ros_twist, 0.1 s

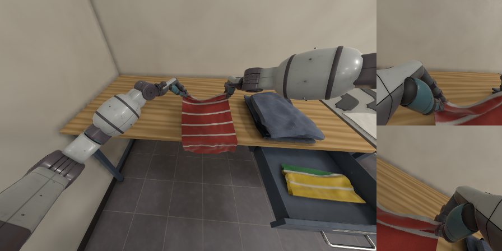R 914 -169 923, 29 9 -95, 96 1 29, 0, tips 19 53 153, 32 63 155, 7 62 153. L 912 87 918, 20 -71 -68, -96 0 -28, 0, tips 18 -52 154, 29 -64 155, 5 -64 155. Base. Head 5 45. Camera 235 7 1327, 70 6 -71, 9 -100 0

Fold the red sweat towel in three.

right_twist: {linear: {x: 0.016, y: 0.005, z: -0.009}, angular: {x: 0.00, y: 0.00, z: 0.00}}
right_gripper: {position: 0.000}
right_thumb: {thumb_x: 0.000, thumb_y: 0.000, thumb_z: 0.000}
right_index: {index_x: 0.000, index_y: 0.000, index_z: 0.000}
right_middle: {middle_x: 0.000, middle_y: 0.000, middle_z: 0.000}
left_twist: {linear: {x: 0.021, y: 0.002, z: -0.002}, angular: {x: 0.01, y: -0.08, z: -0.02}}
left_gripper: {position: 0.000}
left_thumb: {thumb_x: 0.000, thumb_y: 0.000, thumb_z: 0.000}
left_index: {index_x: 0.000, index_y: 0.000, index_z: 0.000}
left_middle: {middle_x: 0.000, middle_y: 0.000, middle_z: 0.000}
cmd_vel: {linear: {x: 0.000, y: 0.000}, angular: {z: 0.00}}
head: {pan: 0.00, tilt: 0.00}
